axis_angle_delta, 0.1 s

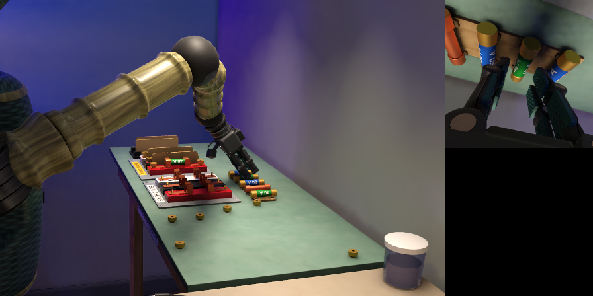R 882 267 49, 58 -8 -81, 12 99 -1, 37. Base. Camera -19 -1398 621, 42 87 -26, 90 -43 3

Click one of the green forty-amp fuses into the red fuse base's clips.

position: 0.0 -0.1 -0.7; rotation: -0.08 -1.00 -0.06 0.1; gripper: 0.0
base: 0.0 0.0 0.0
